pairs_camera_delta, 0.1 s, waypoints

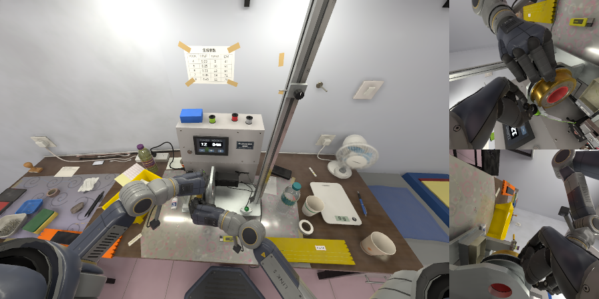R -102 201 577, -37 -35 86, -93 15 -34, 0, tips 21 44 80, 18 42 122, 6 43 75, -10 40 66, -22 39 59. L -99 113 582, 5 -18 98, -99 -12 2, 9, tips 16 -30 124, 16 -62 125, 6 -45 70, -10 -42 62, -21 -40 56. Base. Head 3 46. Camera 1504, 0 -70 -71

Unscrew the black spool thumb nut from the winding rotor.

R: position x=+5 y=-9 z=+13 rotation rx=+0.1 ry=+0.6 rz=+0.7 thumb thumb_x=+0 thumb_y=+0 thumb_z=-1 index index_x=+2 index_y=-7 index_z=-3 middle middle_x=+0 middle_y=+0 middle_z=+0 ring ring_x=+0 ring_y=+0 ring_z=+0 little little_x=+0 little_y=+0 little_z=+0 | L: position x=+0 y=-1 z=+2 rotation rx=-0.3 ry=-0.1 rz=+0.3 grip=-1 thumb thumb_x=-10 thumb_y=-2 thumb_z=+0 index index_x=+9 index_y=+2 index_z=+0 middle middle_x=+0 middle_y=+0 middle_z=+0 ring ring_x=+0 ring_y=+0 ring_z=+0 little little_x=+0 little_y=+0 little_z=+0 | base forward=+0 left=+0 turn_left=+0.0 | head pan=+1.0 tilt=+0.1
